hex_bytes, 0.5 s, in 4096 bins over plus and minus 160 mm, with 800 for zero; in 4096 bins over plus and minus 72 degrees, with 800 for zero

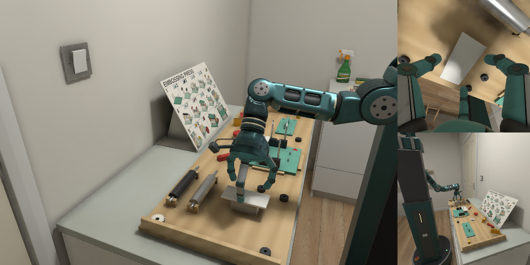R 124 442 623, 0 100 0, 41 0 91, 91, tips 0 -56 153, 46 26 152, -46 27 152. Base. Camera 528, 0 42 91, 100 1 0

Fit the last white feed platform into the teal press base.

80480B9117F97F47FE5DA8007C2801882847800780845800800800800
